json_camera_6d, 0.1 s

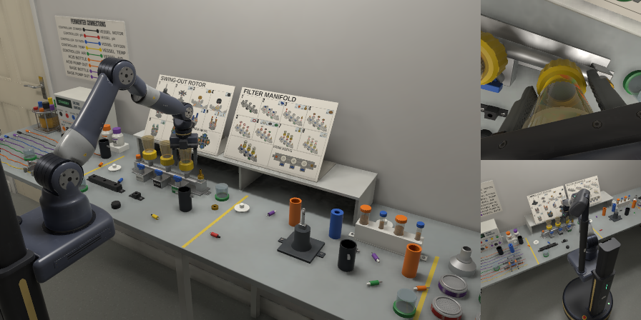R -226 9 1701, 1 91 42, 100 -2 3, 69. Base. Camera 853, -1 -90 -43
{"arm": {"position": [-0.226, 0.009, 1.701], "rotation": [-0.036, -0.422, 0.906, 0.999, -0.024, 0.028], "gripper": 0.069}, "base": [0.000, 0.000, 0.000]}

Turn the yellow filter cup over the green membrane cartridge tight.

{"arm": {"position": [-0.227, 0.010, 1.701], "rotation": [-0.037, -0.421, 0.906, 0.999, -0.025, 0.030], "gripper": 0.050}, "base": [0.000, 0.000, 0.000]}
